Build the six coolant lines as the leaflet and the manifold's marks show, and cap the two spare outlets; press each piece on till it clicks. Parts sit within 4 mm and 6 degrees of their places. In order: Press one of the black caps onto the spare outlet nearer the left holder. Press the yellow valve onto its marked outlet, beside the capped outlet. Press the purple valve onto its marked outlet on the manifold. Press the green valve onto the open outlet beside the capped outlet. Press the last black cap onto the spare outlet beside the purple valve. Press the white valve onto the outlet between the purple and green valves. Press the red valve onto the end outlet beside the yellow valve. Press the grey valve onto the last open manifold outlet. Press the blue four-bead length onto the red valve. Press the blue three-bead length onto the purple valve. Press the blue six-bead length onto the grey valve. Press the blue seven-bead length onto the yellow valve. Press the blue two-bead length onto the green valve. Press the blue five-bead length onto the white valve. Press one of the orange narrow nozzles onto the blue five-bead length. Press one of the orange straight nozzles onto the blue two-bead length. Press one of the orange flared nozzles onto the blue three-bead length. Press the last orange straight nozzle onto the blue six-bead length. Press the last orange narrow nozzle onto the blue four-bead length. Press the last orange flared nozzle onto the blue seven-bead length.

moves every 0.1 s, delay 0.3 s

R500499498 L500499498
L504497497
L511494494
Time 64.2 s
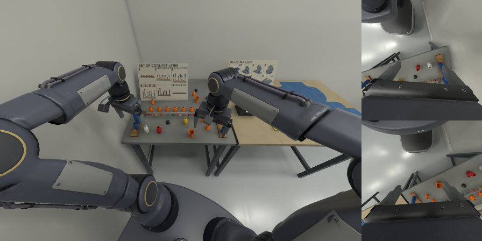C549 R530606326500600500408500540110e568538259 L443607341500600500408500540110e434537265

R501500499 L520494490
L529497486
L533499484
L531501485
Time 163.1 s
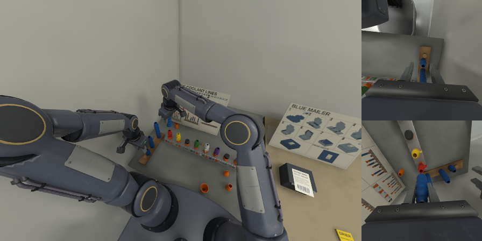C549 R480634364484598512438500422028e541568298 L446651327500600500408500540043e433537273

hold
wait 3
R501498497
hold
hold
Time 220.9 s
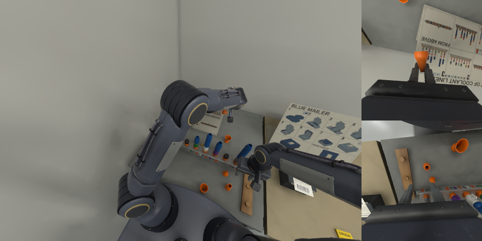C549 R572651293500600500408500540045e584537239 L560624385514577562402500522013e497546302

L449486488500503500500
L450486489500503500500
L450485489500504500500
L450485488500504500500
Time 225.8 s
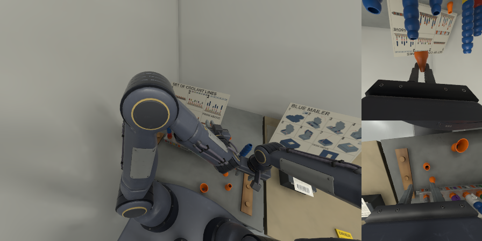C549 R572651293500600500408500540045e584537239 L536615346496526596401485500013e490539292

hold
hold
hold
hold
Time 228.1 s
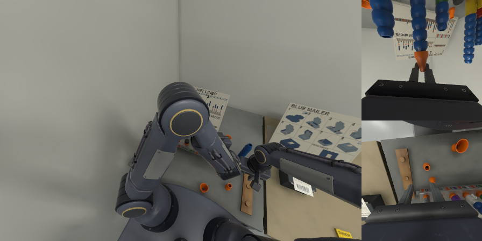C549 R572651293500600500408500540045e584537240 L538623345494524597401485498013e499544294

hold
L498504499
hold
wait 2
L499499499
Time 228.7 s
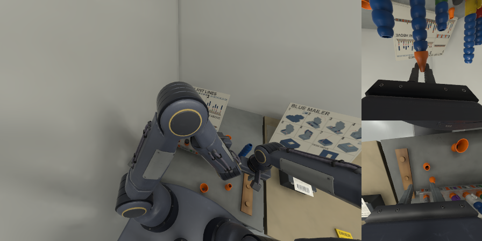C549 R572651293500600500408500540045e584537239 L537624345494525597401484498021e499544293

hold
hold
hold
R507497496 L497489502499499491500
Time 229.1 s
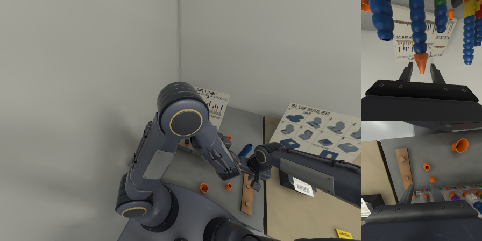C549 R572651293500600500408500540045e584537239 L537624344494525597401484498045e499544293

R515496492 L493480506496497483507
R522497489 L482478517489493486500
R526500487 L471485527480490494500
R523502489 L465495534475488496500
R517503492 L463504536473488496500
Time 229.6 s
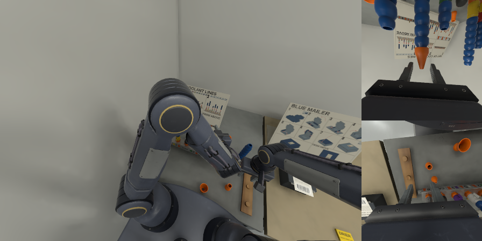C549 R576650291500600500408500540045e584537234 L535619347495530595400498495045e487539295

R508502496 L463511535473488495500
R502500498 L464514535474487493500
L465517533475487492500
L466519533475488491500
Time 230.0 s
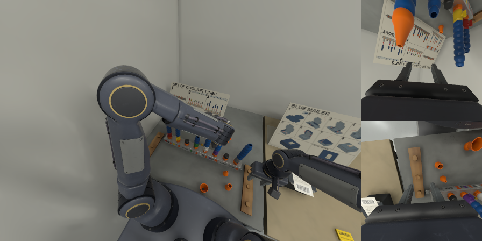C549 R586651287500600500409500540045e585537232 L521618361483563576402499478052e468537300

L468523532476488490500
L470527530478489489500
L473532527480490489500
L476536524482491490500
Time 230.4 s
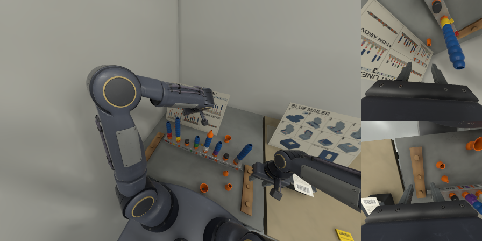C549 R586651287500600500408500540045e585537231 L507626376481588544408500460052e462541309

L479542520485492491500
L483545516489493492500
L487548512492495494500
L491549509494496496500
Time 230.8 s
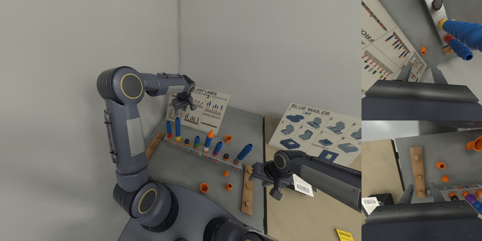C549 R586651287500600500408500540045e585537231 L496641388491599514415500447052e460551324

L495546505496498497500
L497538503498499498500e499523519
L499525501
L499517499
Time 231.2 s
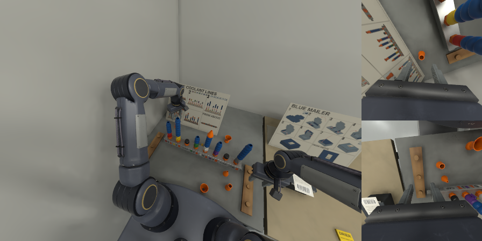C549 R586651287500600500408500540045e585537231 L491662393498600501419499441052e459563335

L500508499
hold
R500500499
hold
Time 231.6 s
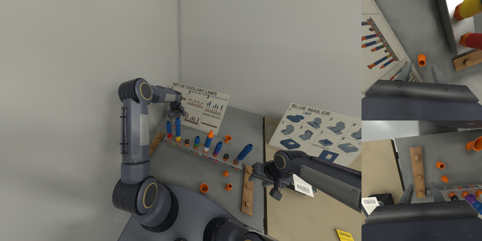C549 R586651287500600500408500540045e585537231 L490672393500600500419500441052e459567339

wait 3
L499506498
L499513498
L500517499
L500516499500500499460
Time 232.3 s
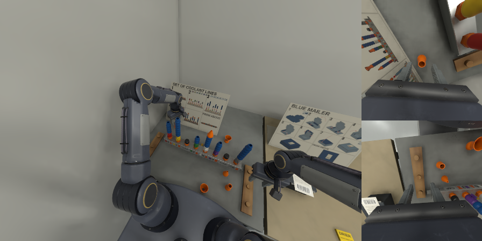C549 R586651287500600500408500540045e585537231 L491673393500600500419500441052e460567339

L500512499500500499460
L500506499500500500460
L500502499500500500460
L500500499500500500472
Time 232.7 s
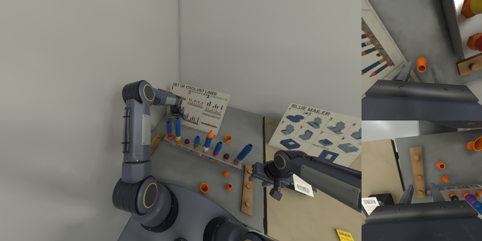C549 R586651287500600500408500540045e585537231 L490680393500600500419500441050e460571341

hold
hold
hold
hold
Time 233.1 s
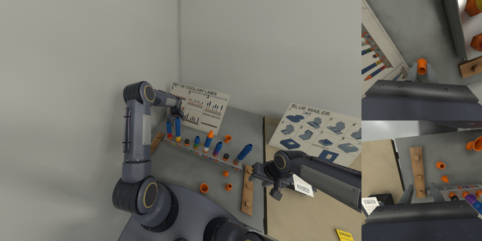C549 R586651287500600500408500540045e585537231 L490681393500600500419500441022e460571342

hold
hold
hold
L501500499
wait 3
L500489499
L500477498
L501463497
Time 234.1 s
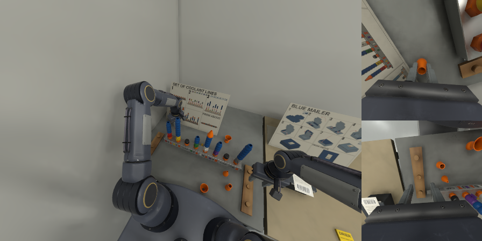C549 R586651287500600500408500540045e585537231 L491681393500600500420500441022e461572342

L502453495
L504448493
L506451491
L508452487e495480480
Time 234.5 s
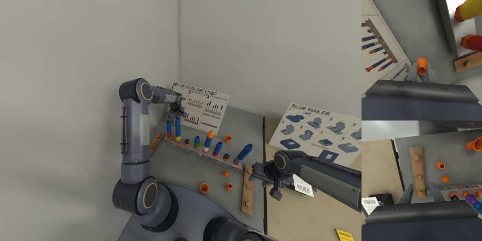C549 R586651287500600500408500540045e585537231 L491667392500600500419500441022e459564336

L511454482e495480479
L515457476
L519463470
L522473465
